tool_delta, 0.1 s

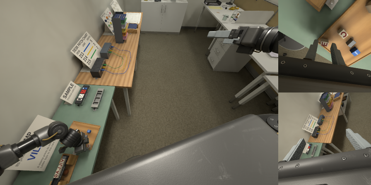R 314 205 419, -46 36 81, 87 37 33, 110. L -356 795 146, 0 100 0, -35 0 94, 34. Camera 845, 0 80 60, 100 0 0

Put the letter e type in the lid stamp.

R500500500500500500500 L499501509500500500500
